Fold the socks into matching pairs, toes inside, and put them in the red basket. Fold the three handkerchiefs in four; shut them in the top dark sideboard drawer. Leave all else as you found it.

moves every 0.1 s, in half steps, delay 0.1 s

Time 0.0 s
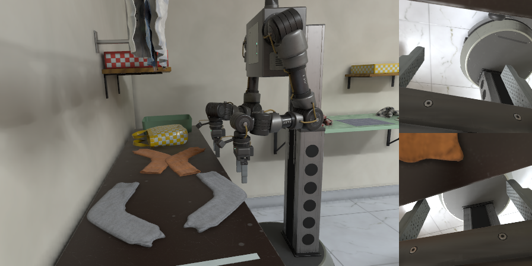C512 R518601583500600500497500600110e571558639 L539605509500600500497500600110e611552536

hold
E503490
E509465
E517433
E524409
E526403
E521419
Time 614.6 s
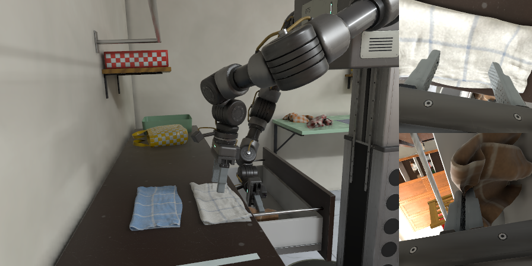C512 R551627477507533406496594533003e571546566 L511584437483599498487500599070e547498386

R493534554516500502500
R494530546514500502500
R496522532512500502500
R498512516
hold
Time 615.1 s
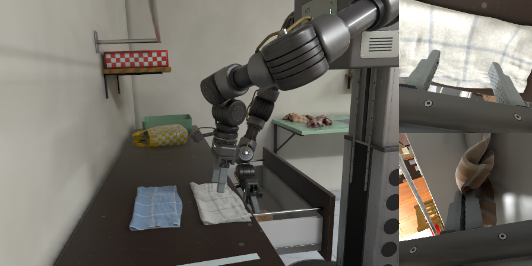C512 R550634487506544410494590543003e570546569 L511584437483599498487500599070e547498386

hold
hold
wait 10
R500500502
R497506506504500501500
R495512511508500501500
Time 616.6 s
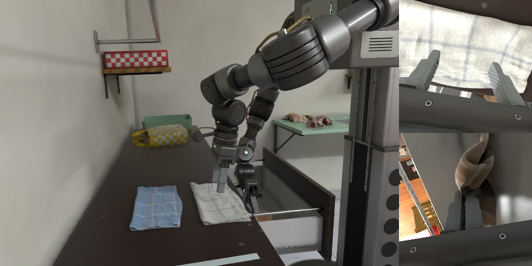C512 R549635488506545411494589544003e570545569 L511584437483599498487500599070e547498386

R489520521512500502500
R487526527516500502500
R484528530518500502500
R484526532520500503500
R484526534522500503500
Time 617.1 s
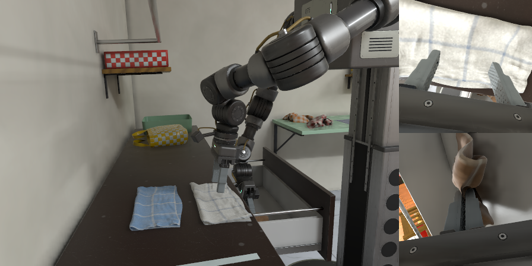C512 R547640494506555416493584554003e569545570 L511584437483599498487500599070e547498386

R486524532522500503500
R489520527518500502500
R491512521512500502500
R495506511508500501500
hold
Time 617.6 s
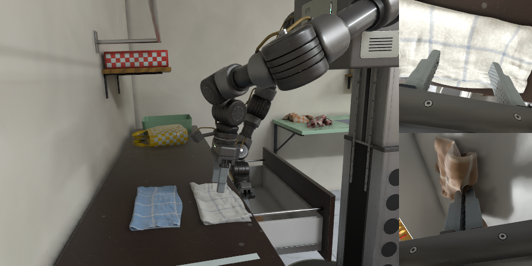C512 R543645501504567426492574566003e567544572 L511584437483599498487500599070e547498386

hold
hold
R502492498494500499500
R505482495490500499500e496496514
R507472489484500498500e500496518
R508466485480500497500
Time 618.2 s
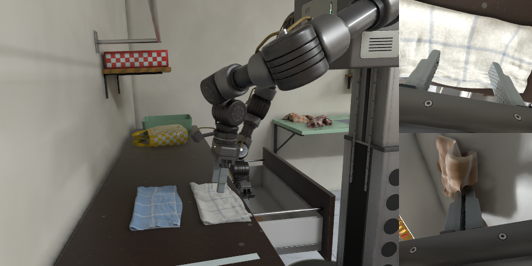C512 R544644500505565424492576564003e567543573 L511584437483599498487500599070e547498386

R510464481478500497500
R513466479478500497500
R517468476480500497500
R519472476482500498500
R515476478486500498500
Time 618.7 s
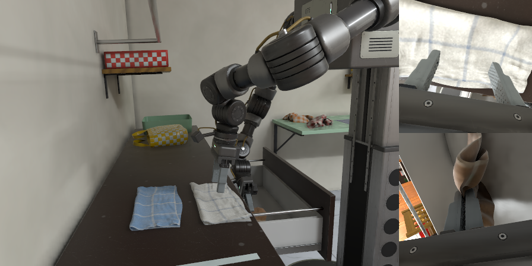C512 R547635496506551414494586551003e569543576 L511584437483599498487500599070e547498386

R512484483490500499500
R507490491494500499500
hold
hold
hold
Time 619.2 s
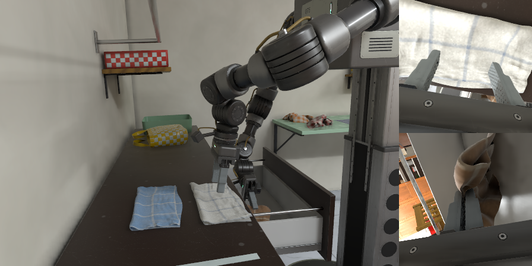C512 R549632492506544410495590544003e570544577 L511584437483599498487500599070e547498386

hold
R499494492506500501500
R498486486512500502500
R497474479522500503500
R495468477528500504500
R495464473532500504500
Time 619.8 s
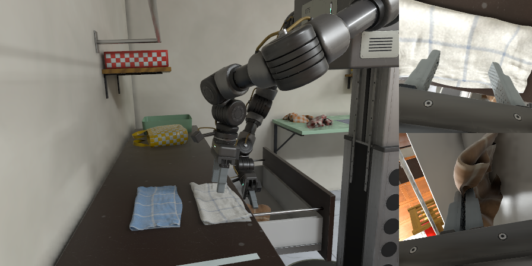C512 R549629489506553416494585553003e570543582 L511584437483599498487500599070e547498386

R495468475532500504500
R495472475532500504500
R495476477532500504500
R495476477532500504500
R499476480532500504500e466492469
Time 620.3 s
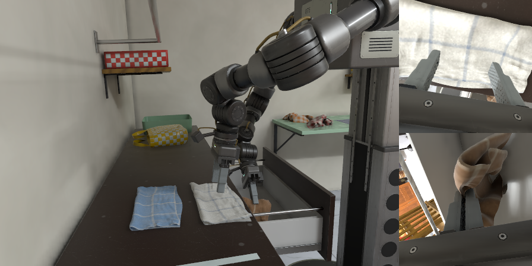C512 R548622484504572431491569572003e567541582 L511584437483599498487500599070e547498386

R498478482532498504500
R498480482534498504500
R496486483534500504500
R496490485532500504500
R497498490532500504500
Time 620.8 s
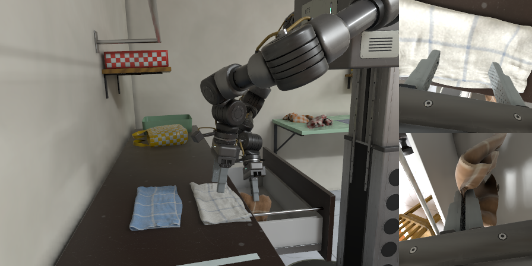C512 R547617479500590456489544589003e558539569 L511584437483599498487500599070e547498386

R497500492534500504500
R499502494534500504500
R497502494532500504500
R499502496532500504500
R498502498532500504500
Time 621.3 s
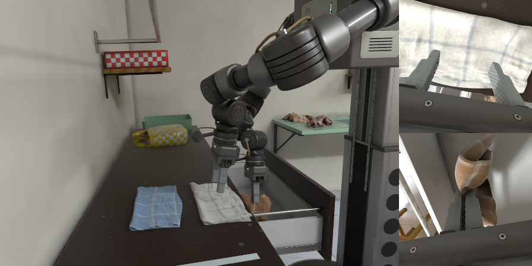C512 R546617477497598482488518598003e555538550 L511584437483599498487500599070e547498386

R498500500528500504500
R500500500520500503500
R500500500512500502500e496490467
hold
hold
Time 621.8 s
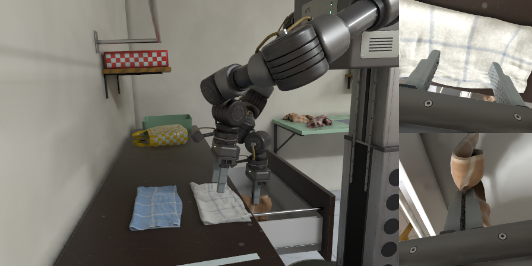C512 R546617476495600499487500599003e555536539 L511584437483599498487500599070e547498386

hold
hold
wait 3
R502500484494500499500
R504502466486500498500
R507510461478500497500
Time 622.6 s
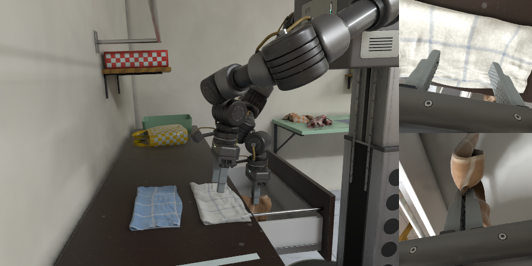C512 R546617475495600497487502599003e554536539 L511584437483599498487500599070e547498386

R506518469474500497500
R503530490472500496500
R498538512472500496500
R496538528470500496500
R496530534466500496500
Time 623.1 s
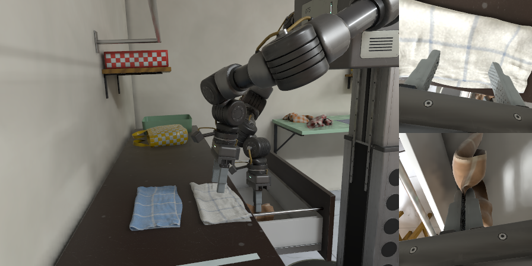C512 R547622470498598478488521597003e556538548 L511584437483599498487500599070e547498386

R495524538464500495500e511506592
R497522538464500495500
R495522538466500496500
R495524540466500496500
R495526540468500496500
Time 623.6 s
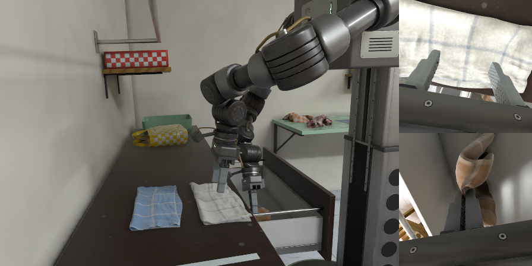C512 R545629480502586449489551586003e560540570 L511584437483599498487500599070e547498386

R495526540470500496500
R495528538474500499500
R493530539478502499500
R495532538482502498500
R495532538484500498500
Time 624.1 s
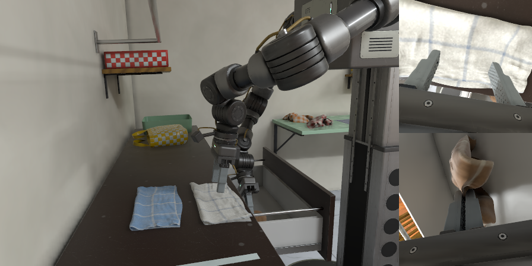C512 R544636488503574432491568573003e564542575 L511584437483599498487500599070e547498386

R495532538488500498500
R497532540
R498526534498500500500
R497520526498500500500
R498510514
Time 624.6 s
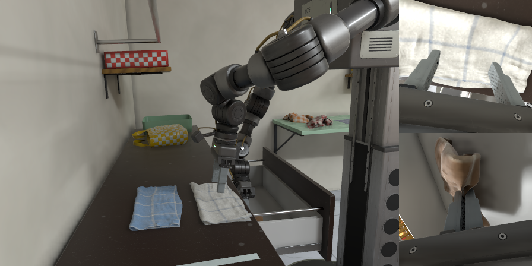C512 R543644498504567426491574567003e566543573 L511584437483599498487500599070e547498386

R499504504
hold
hold
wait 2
R500500500500500500513
hold
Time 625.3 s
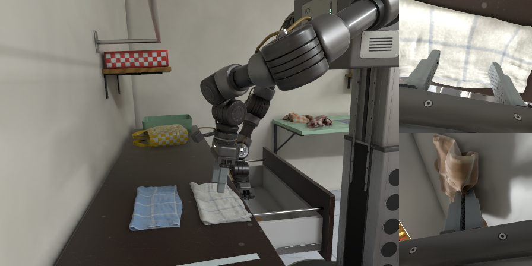C512 R543645500504567426492574567003e566543572 L511584437483599498487500599070e547498386

hold
hold
hold
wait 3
R499498510502500500500
R499494522506500501500
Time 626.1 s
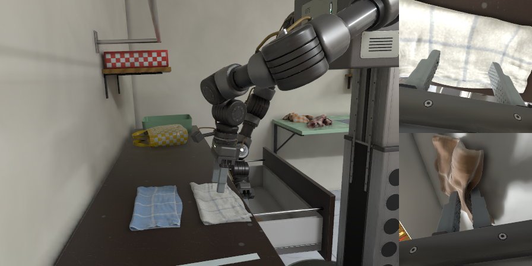C512 R543645500504567426492574567016e566543572 L511584437483599498487500599070e547498386

R498486532510500501500
R498476534512500502500
R498468534512500502500e490476563
R498462530512500502500e490474561
R498460528508500501500
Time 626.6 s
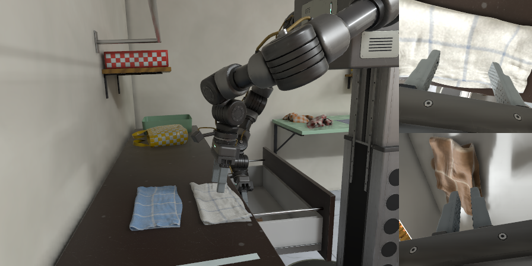C512 R542639508503574433491567574016e565538587 L511584437483599498487500599070e547498386

R499458526506498501500
R499458524506498501500
R497456522504500501500
R497458520504500501500
R499458520504500501500
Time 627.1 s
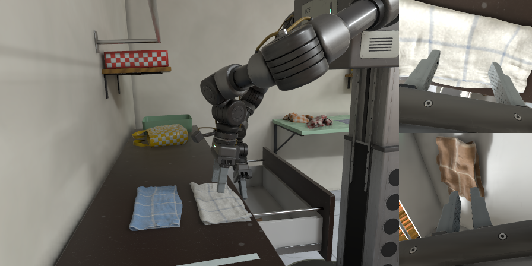C512 R542628514503577437490563577016e564533598 L511584437483599498487500599070e547498386

R500464514504500501500
R501472510
R499484504
hold
hold
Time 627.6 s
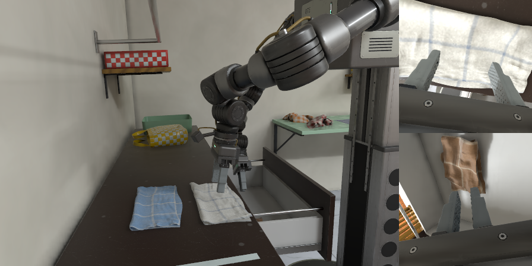C512 R542622516502579438490562578016e564530603 L511584437483599498487500599070e547498386

hold
R500486502506494503532
R499472504509488507500
R499452508515482512500
R501442510518476514500e464462518
R498434512520472515500
